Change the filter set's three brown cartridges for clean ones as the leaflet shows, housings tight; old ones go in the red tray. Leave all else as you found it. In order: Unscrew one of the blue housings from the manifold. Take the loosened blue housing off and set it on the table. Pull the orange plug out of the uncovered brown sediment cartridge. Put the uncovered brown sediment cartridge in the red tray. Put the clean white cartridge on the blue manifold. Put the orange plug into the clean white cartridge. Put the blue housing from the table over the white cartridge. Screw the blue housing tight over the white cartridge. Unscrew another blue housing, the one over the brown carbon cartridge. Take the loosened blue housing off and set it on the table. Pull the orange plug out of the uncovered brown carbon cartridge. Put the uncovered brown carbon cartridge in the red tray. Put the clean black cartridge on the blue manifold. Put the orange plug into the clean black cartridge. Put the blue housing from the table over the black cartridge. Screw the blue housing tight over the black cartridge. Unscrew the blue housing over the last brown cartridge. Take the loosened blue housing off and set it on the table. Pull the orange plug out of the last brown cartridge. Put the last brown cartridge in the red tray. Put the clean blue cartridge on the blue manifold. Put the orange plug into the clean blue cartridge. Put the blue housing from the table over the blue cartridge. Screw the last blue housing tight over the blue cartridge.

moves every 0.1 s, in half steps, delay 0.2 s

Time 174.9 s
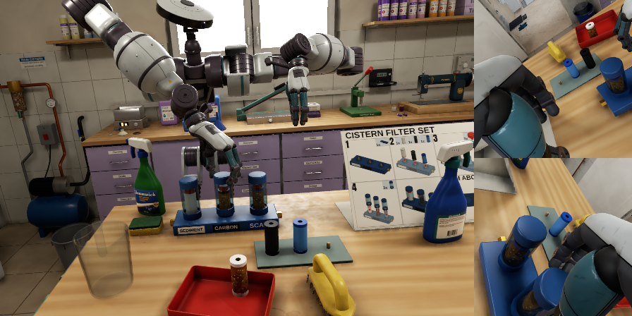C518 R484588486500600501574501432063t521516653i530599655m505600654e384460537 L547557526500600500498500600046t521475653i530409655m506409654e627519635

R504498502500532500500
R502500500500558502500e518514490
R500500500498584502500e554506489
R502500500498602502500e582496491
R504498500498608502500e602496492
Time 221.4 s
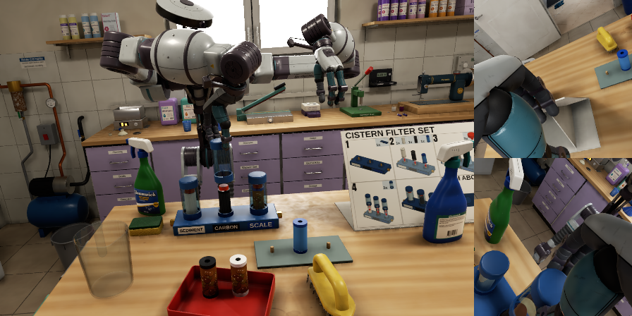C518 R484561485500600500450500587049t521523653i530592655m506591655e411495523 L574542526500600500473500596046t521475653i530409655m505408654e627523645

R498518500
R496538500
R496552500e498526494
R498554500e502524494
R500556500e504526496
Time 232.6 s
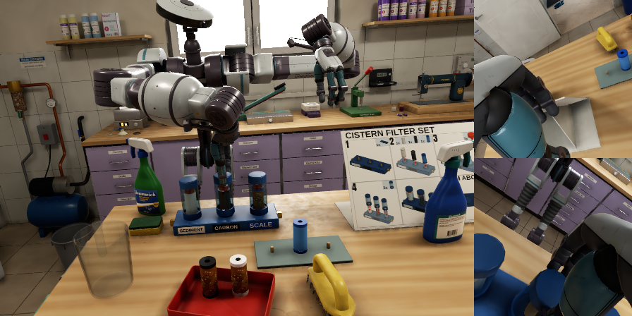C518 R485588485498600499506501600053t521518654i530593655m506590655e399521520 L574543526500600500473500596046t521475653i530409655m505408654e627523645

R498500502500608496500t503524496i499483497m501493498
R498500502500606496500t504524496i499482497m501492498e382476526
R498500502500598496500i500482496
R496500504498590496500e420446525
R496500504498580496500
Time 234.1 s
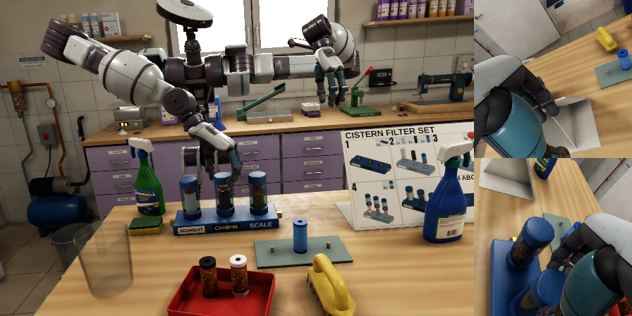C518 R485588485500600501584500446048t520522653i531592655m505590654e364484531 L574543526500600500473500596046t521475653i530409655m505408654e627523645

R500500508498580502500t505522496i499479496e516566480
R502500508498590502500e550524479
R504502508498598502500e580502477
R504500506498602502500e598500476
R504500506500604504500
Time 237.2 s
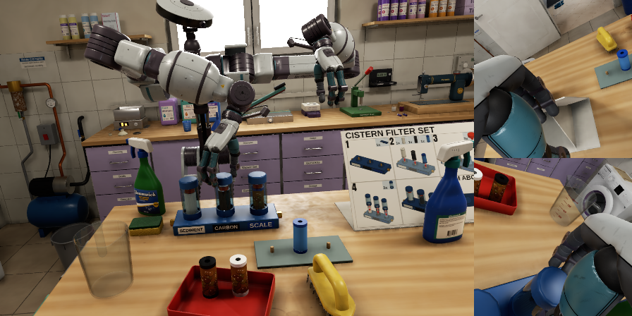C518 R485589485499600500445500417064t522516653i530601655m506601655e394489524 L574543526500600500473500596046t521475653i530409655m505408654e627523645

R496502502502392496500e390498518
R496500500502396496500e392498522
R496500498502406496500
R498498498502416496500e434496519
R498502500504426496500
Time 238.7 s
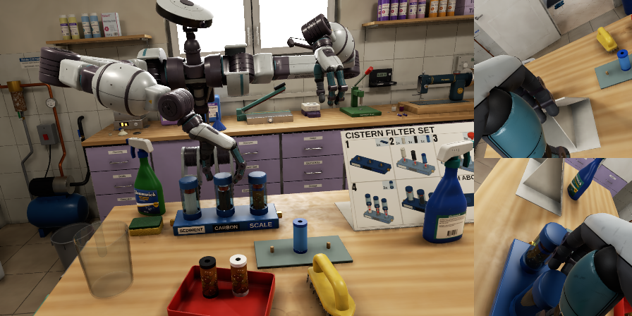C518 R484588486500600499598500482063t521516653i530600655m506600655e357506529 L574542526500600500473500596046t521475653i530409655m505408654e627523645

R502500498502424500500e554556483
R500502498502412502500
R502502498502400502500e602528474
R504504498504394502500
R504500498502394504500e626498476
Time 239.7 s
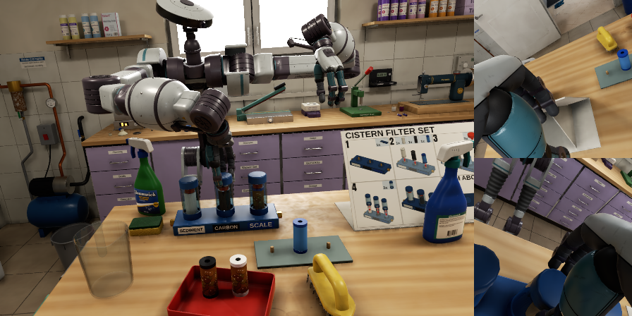C518 R484589485502600500504500600063t521516653i530600655m506600655e399524520 L574542526501600500473500596046t521475653i530409655m505408654e627523645

hold
R498500500500496504500
Re504490500
hold
hold
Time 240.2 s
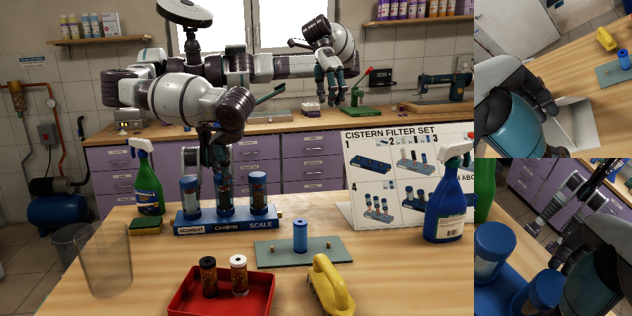C518 R484589485500600500472500596063t521516653i530600655m506600655e406522520 L574543526500600500473500596046t521475653i530409655m505408654e627523645

hold
hold
Rt500503500i500497500m500497500
R500502500500502500500t500505500i500495500m500495500
R500502500498504500500i500495500m500495500
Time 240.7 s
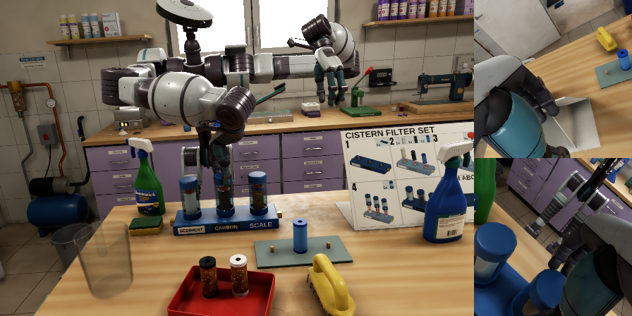C518 R484588485499600500472500596062t522517653i530599655m506599655e406520520 L574543526500600500473500596046t521475653i530409655m505408654e627523645

R500500500500510500500t500504500i500494500m500495500
R500498500500528500500t500499500i500494500m500495500
R498500500500548498500i500499500m500495500
R498500500500572498500m500495500e432508499
R498502500500592498500t500505499i499495499m500499499
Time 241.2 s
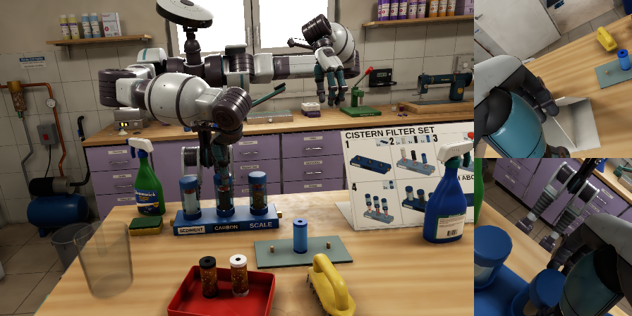C518 R484589485499600500492500600053t521519653i531594655m506591655e402522520 L574543526500600500473500596046t521475653i530409655m505408654e627523645

R498500500500604500500t501515498i499489498m500497499e390504508
R496500500500606498500t502523496i499484497m500494498e380498514
R498500500500606496500t503525496i500484497m500492498e378488522
R496500502500606496500i500483497m501491498
R496500504500598496500e400466526
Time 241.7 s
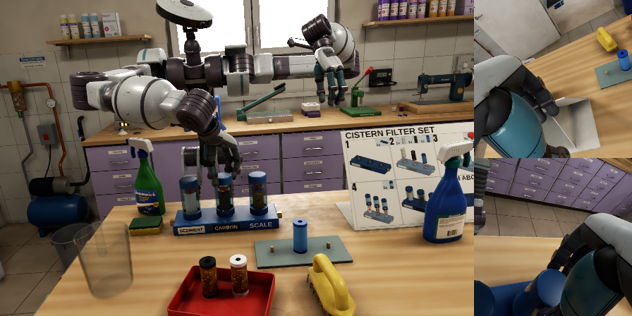C518 R484589485498600500574502568049t520521653i530592655m505590654e376521523 L574543526500600500473500596046t521475653i530409655m505408654e627523645

R498500504498590496500
R498500504498580498500t505524496
R498500504500566498500e464430519
R496500506500558498500
R498500506498556498500
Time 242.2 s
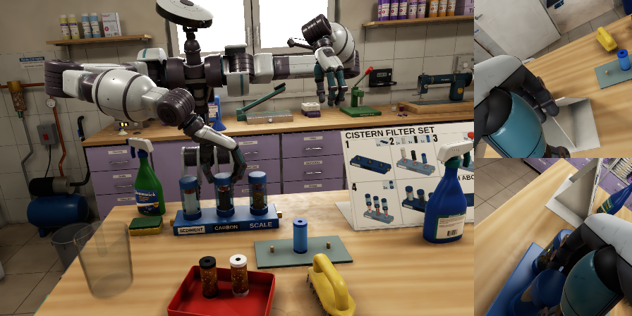C518 R485589485499600500600501496049t519522653i530592655m506590654e359508528 L574543526500600500473500596046t521475653i530409655m505408654e627523645

R498500506498552500500
R498500506498548500500
R498502506500546500500e518446508
R498502508500546502500t506523495i499482496m500490497e500492502
R498502508500548502500e488536494
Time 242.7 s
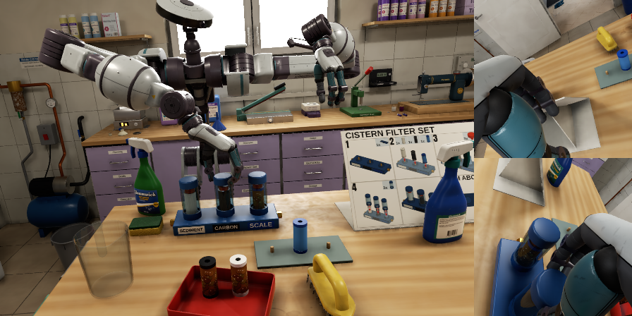C518 R485589485500600500590500455049t519522653i530592655m506591655e361490531 L574543526500600500473500596046t521475653i530409655m505408654e627523645

R500502508498560502500e482574488
R500502506498572502500e494586484
R500502506498582502500
R502502506498592502500
R504502506500598502500e586506475
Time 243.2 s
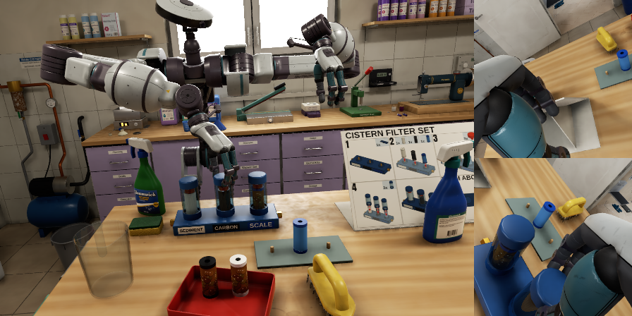C518 R484589485501600500553500415049t522523653i530593655m506591654e360501529 L573543526500600500473500596046t521475653i530409655m505408654e627523645

R504502506500602504500
R504500504500604504500e612506476
R504500504500606504500e618502480
R504500504500606504500e616504486
R504500504500606506500e608514490
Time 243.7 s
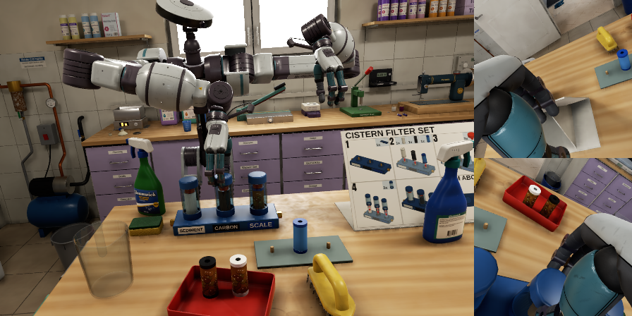C518 R484589485502600500465501406049t522522653i530593655m506590654e379505523 L574543526501600500473500596046t521475653i530409655m505408654e627523645

R504500502502606506500t501523496m500491498e606494498
R504500502502606504500e608456508
R504500500500598504500e596446514
R504500500500578502500e564478509
R504500500502560502500e546486507
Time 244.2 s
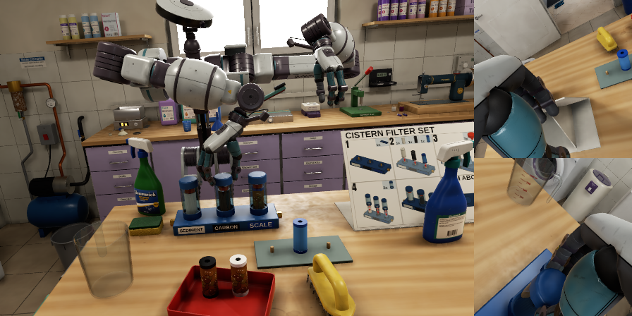C518 R484589485501600499403501475049t522522653i530592655m505590654e405503521 L574542526501600500473500596046t521475653i530409655m505408654e627523645

R502500500502542502500e542466511
R502498500500520502500
hold
hold
hold
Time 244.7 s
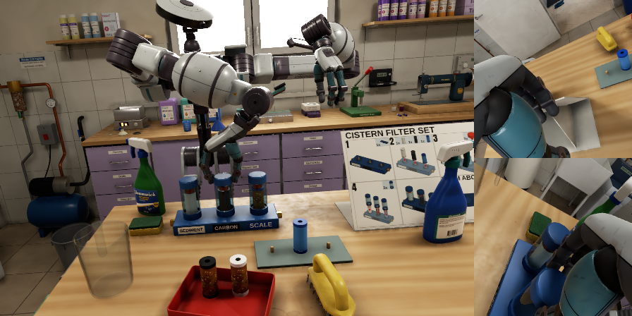C518 R484589485500600499401500515049t522522653i530593655m505590655e417495523 L574543526500600500473500596046t521475653i530409655m505408654e627523645

Rt501512499i500491499m500495499
Rt500501500i500501500m500500501e496510498
R502500500500498500500t500499500m500501500e492518496
R500500498500494500500e490522494
R500500500500482500500t500499500i500499500m500500499e486518494
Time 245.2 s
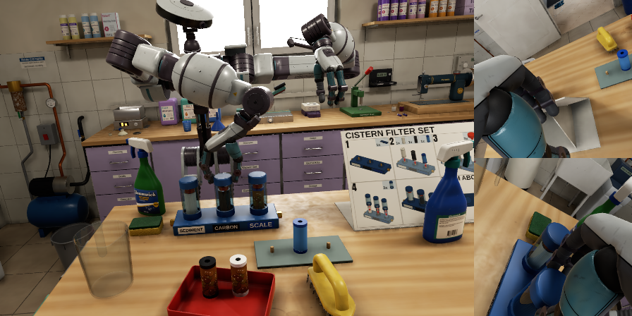C518 R485589485500600500401500515051t522521653i530594655m505591656e417496523 L574542526500600500473500596046t521475653i530409655m505408654e627523645

R500502500500468500500t500499500i500500499m500501500
R502500500500438500500t500495500i500504500m500505500
R502500500500410500500t500494500i500506500m501508500e462460505
R500500504500396500500t500497500i500504500m501507499
R498498504500392498500i500501500m501503500
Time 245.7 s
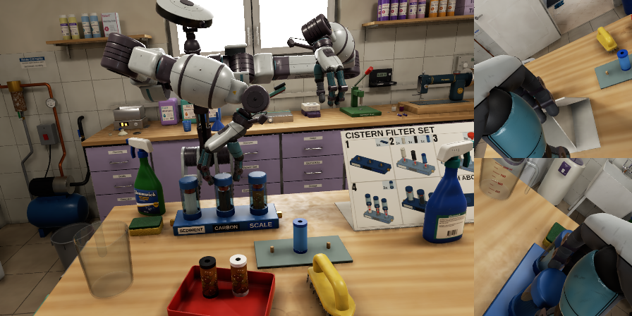C518 R485589485500600500402500480058t522518653i530597655m505595655e412497523 L574543526500600500473500596046t521475653i530409655m505408654e627523645

R496502502500392498500t500501500
R496500500500392498500i500499500m500499500
R498500502500392498500e396482512
R498500502502392498500e392486516
R498500502502394496500e388492520
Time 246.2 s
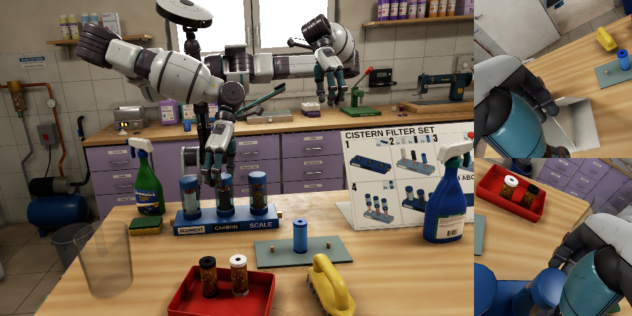C518 R485589485499600500472500404063t522516653i530599655m506600655e389488525 L574543526500600500473500596046t521475653i530409655m505408654e627523645

R496500502502396496500
R496500502502404496500e412504520
R496502500502416496500e436498517
R498500498502426496500
R498498498502440496500e474486512
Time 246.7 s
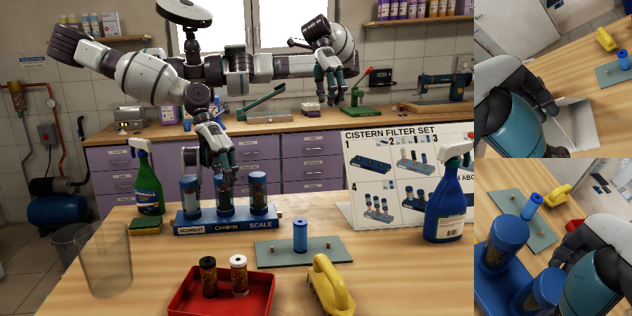C518 R485589486498600500551501414063t522516653i530599655m506599655e370487529 L573543526500600500473500596046t521475653i530409655m505408654e627523645

R500500498502450496500
R498500498502456496500
R498500498502456498500e488518498
R498500496502456498500e486534494
R500500498502452498500
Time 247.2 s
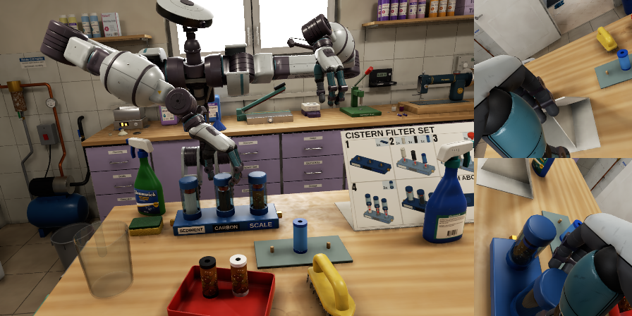C518 R484589486499600499587500450063t522516653i530599655m506599655e364485531 L574543526500600500473500596046t521475653i530409655m505408654e627523645

R500502500502450498500
R498500500502450500500e484590488
R498500498502448500500
R502500498502438500500e516580486
R502504500504428500500
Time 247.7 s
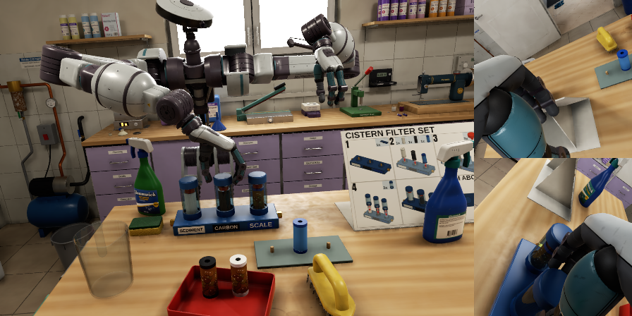C518 R484589485500600498600500498063t522516653i530599655m506599655e359505529 L573542526501600500473501596046t521475653i530409655m505408654e627523645

R502500498504416500500e560562477
R500502496502404502500
R502500498502396502500e608532474
R504500500502394502500
R504500500500394504500e626502482
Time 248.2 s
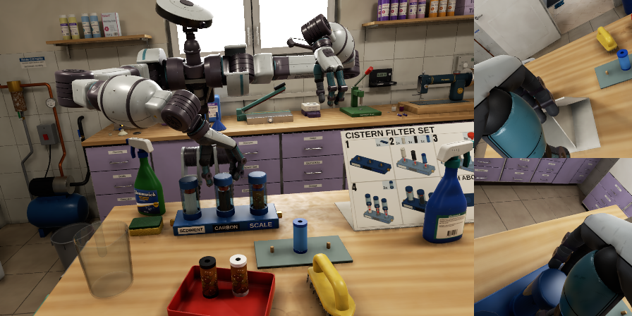C518 R484589485501600499578500563063t522516653i530599655m506599655e369520524 L574542526501600500473500596046t521475653i530409655m505408654e627523645

R502504500500392504500
R502498498500398504500e614486494
R502500500500412506500
R502498500498434506500
R500502500498466506500
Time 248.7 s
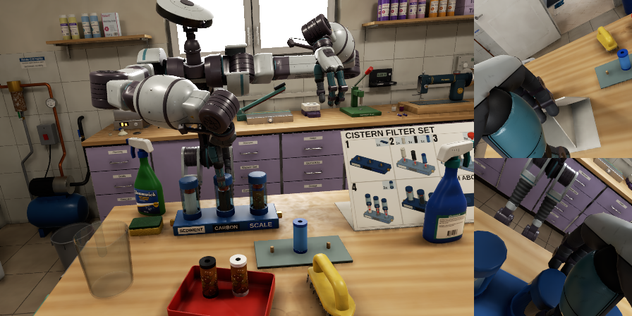C518 R484589485502600500494500600063t522516653i530599655m506599655e398522520 L574543526501600500473500596046t521475653i530409655m505408654e627523645

hold
hold
R500500500
Rt500503500i500497500m500497500
R500500500500502500500t500505500i500495500m500495500
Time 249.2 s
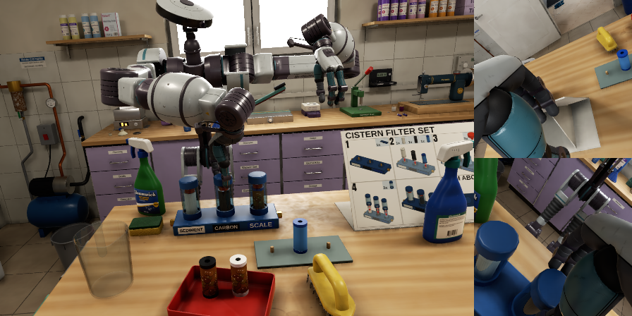C518 R484589485500600500472500596063t522516653i530599655m506599655e406521520 L574543526500600500473500596046t521475653i530409655m505408654e627523645

R500500500500504500500i500495500m500495500
R500500500500506500500t500504500i500495500m500495500e496494500
R500500500500516500500t500504500i500499500m500495500e490496500
R498500500500534500500t500499500m500495500
R498500500500556500500t500503500i500497500m500499500e452508499
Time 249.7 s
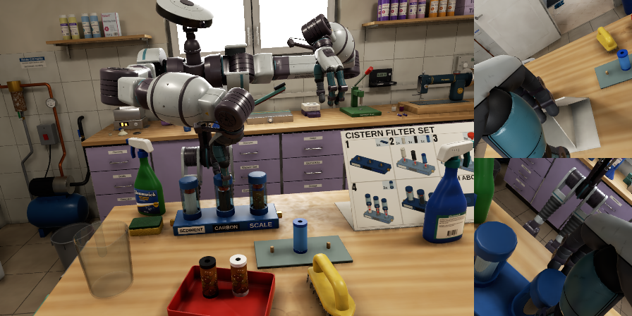C518 R484589485500600500478500598052t521521653i530595655m506592655e405520520 L574542526500600500473500596046t521475653i530409655m505408654e627523645

R498502500500578500500t501514498i500489498m500496499
R498500500500594498500t502525495i500483497m500493498e404506504
R498500502500600498500t503529494i499481496m500491497
R498500502500600498500t503530493i499480496m500490497e386496514
R498500502500600496500e386488520
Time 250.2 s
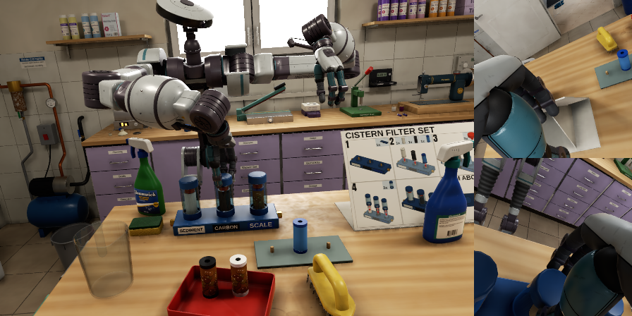C518 R484589485498600499547502588049t521523653i530593655m506591654e386522521 L574542526500600500473500596046t521475653i530409655m505408654e627523645

R498500502500598496500
R498500504498596496500e402460526
R498500504498592496500
R498500504498580498500e446432523
R498500504500568498500e472420518
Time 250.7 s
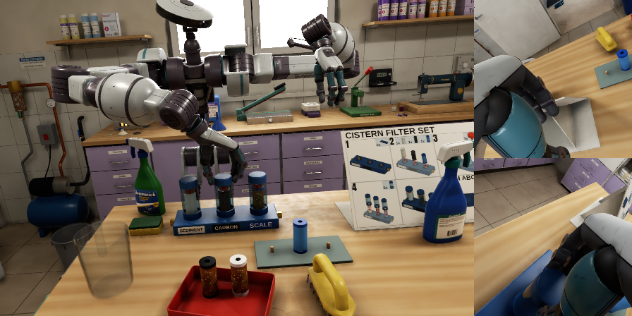C518 R484589485498600500596502528048t520523653i530592655m505591654e366516525 L574543526500600500473500596046t521475653i530409655m505408654e627523645

R498500504498562498500
R498500504498554498500
R498500504498546500500e524406514
R498500504500542500500t505529493
R498500504500540500500
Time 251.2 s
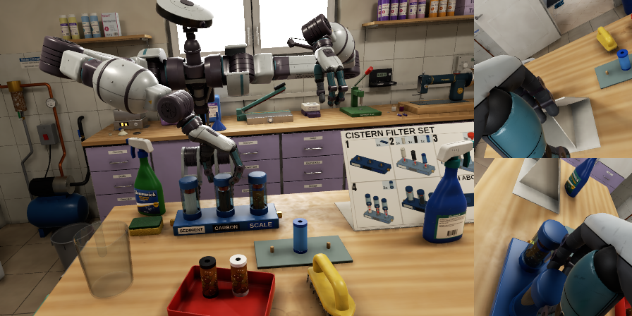C518 R484589485500600500596500471048t520523653i530593655m505591654e360496530 L574543526500600500473500596046t521475653i530409655m505408654e627523645

R498502504500544502500e522454508
R500502506498548502500e500506498
R500502506498550502500e480556488
R500502504498550502500t506528494i499479495m501489497e478576484
R500502504500560502500e492580482
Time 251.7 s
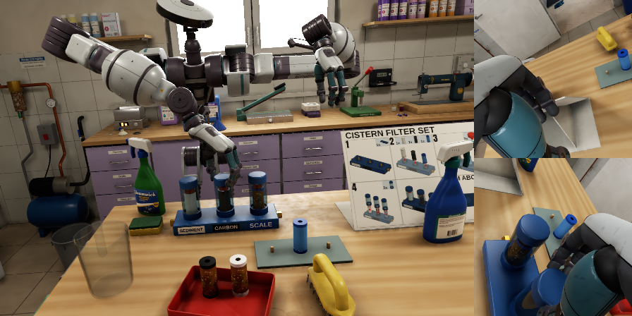C518 R485589485500600500576500435048t520524653i530593655m505591654e365483532 L574543526500600500473500596046t521475653i530409655m505408654e627523645

R500502504500574502500
R502502504498578502500
R502500504498570504500
R502500504498560504500e560498485
R502500504498556502500
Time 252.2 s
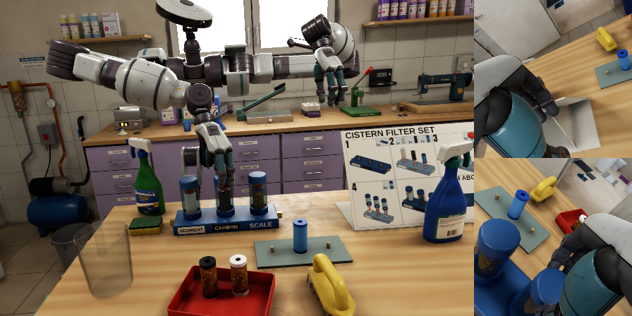C518 R484589485501600500525500403048t522524653i530594655m505591654e366498527 L574543526500600500473500596046t521475653i530409655m505408654e627523645

R502500504500554502500e560500487
R502500502500554502500
R502500502500554504500e562502489
R502500502500556504500
R502500502500556504500
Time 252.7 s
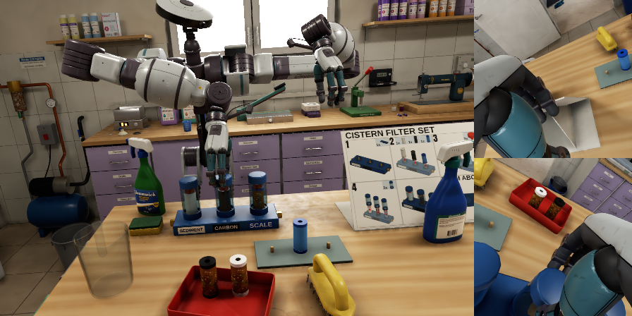C518 R485590485501600500470500405048t523524653i530593655m505591654e383499523 L574542526501600500473500596046t521475653i530409655m505408654e627523645

R502500502500554502500e558510493
R502500502500554502500t501528493e560494497
R502500502500554502500
R502500500500556504500
R502500500500556502500e548518497
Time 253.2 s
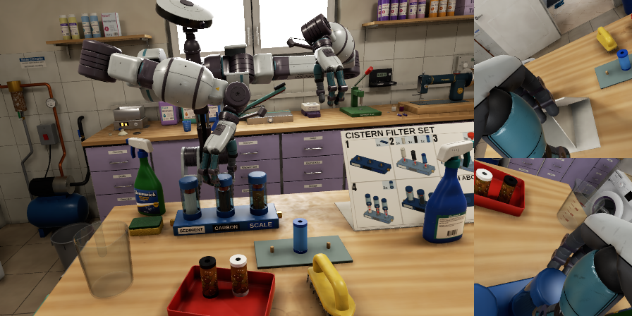C518 R485590485501600500432501427048t522523653i530593655m505591654e394500522 L574542526501600500473500596046t521475653i530409655m505408654e627523645

R500500502500556502500
R500500502500556502500t506528494m501489497e546504501
R500500502500550502500e546486505
R500498504500536502500e536480505
R500498506502526502500t513529494e528486504
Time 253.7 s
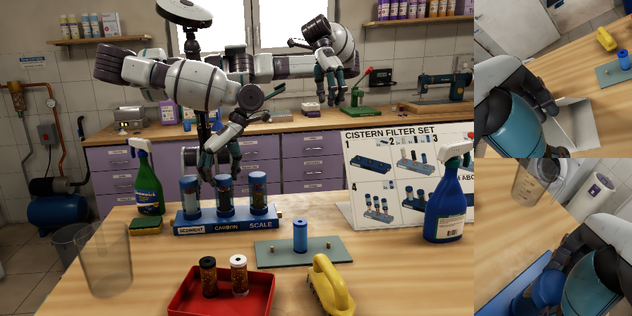C518 R485590484500600499404500471048t515523653i532592654m506592654e407502521 L574543526501600500473500596046t521475653i530409655m505408654e627523645

R500498502500492500500e492508498
Rt517529494i497481496e484510498
hold
hold
R502500498
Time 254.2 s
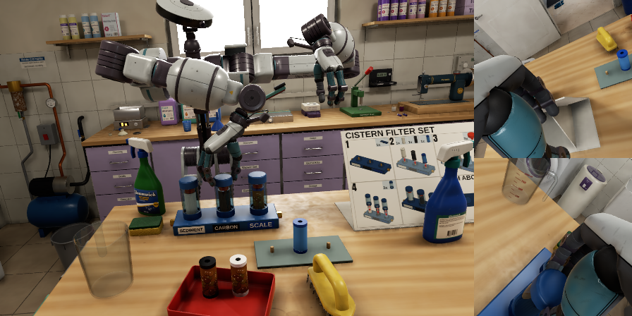C518 R484590485501600499404500471048t517523653i531592655m506591655e407502522 L573542526500600500473501596046t521475653i530409655m505408654e627523645

Rt508517497i499489498m500494498
R500498498502504502500t501501500i500499500m500499500
Rt500499500i500501500m500501500
hold
Rt501500500i500501500m500501500
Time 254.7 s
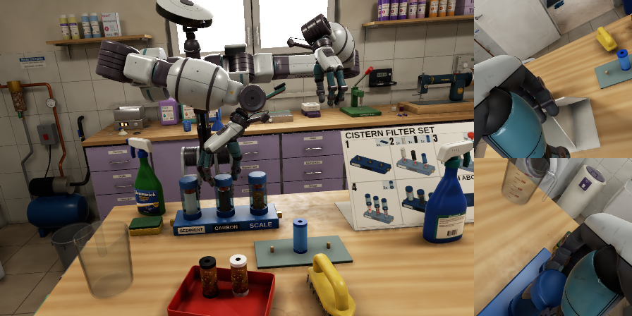C518 R484590484500600500404500472051t516521653i531593655m506592655e407502522 L574542526500600500473500596046t521475653i530409655m505408654e627523645

Rt501500500i500501500m500501500
R500490500t501496500i500504500m500504500
R500470500t504492500i499508500m500509499e500476504
R508448500t504492500i499508500e508442512
R522430500t504496500i499504500m500505500e522438514
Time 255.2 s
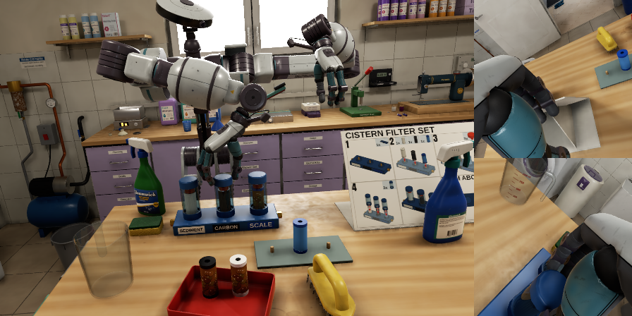C518 R485588484500600500404500473057t517518653i531597655m506596655e408502522 L574543526500600500473500596046t521475653i530409655m505408654e627523645

R544436501e534478507
R574464501t501501500e554536499
R590492500e572562499
R584510501
R570510501
